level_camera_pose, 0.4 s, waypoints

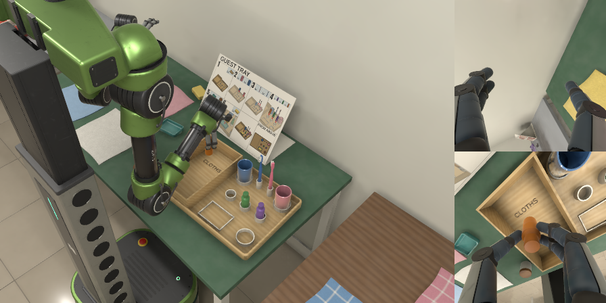R -65 1150 1153, -1 100 1, 26 1 -97, 21, tips 0 -20 145, 12 18 147, -12 18 146. L -346 1076 1772, 38 40 83, -28 91 -31, 118, tips 0 68 146, 12 -67 147, -12 -67 147. Base. Camera 1312, 0 72 69, 100 0 0
R484787538499600501526501403021t500500500i500500500m500500500 L414769693538540583472591469118t500500500i500500500m500500500 B500500500

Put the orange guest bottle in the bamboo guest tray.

R501791508500600500503500400006t500511496i500489496m500492497
